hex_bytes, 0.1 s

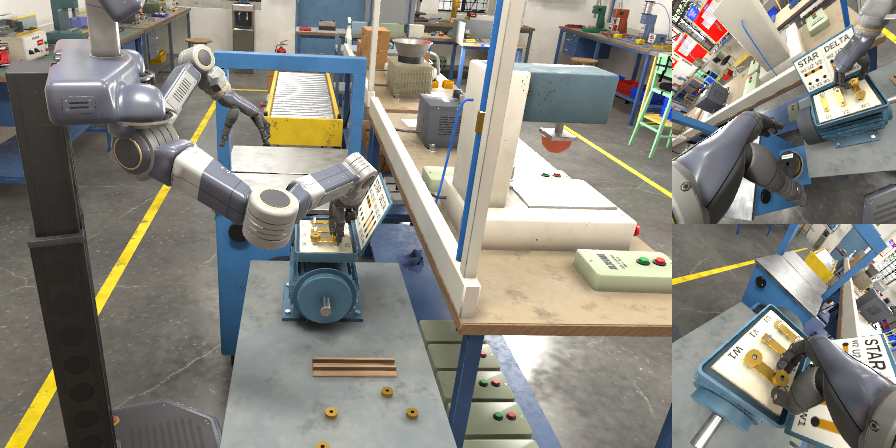R 36 637 1310, -1 100 -1, -16 1 99, 29, tips 15 25 124, 24 69 125, 6 69 125, -10 41 63, -22 39 57. L -219 449 1461, 0 100 0, -93 0 -37, 96, tips 15 12 123, 21 -106 124, 4 -106 125, -13 -107 122, -28 -104 102. Base. Camera 1631, 2 42 91, 100 -5 0

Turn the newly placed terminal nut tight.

8048068037FD7E353BB1C8008008008008008008008008008008008007FC8048117FD7FC801800800800000800800800800800800800800800800800800800800800800800800
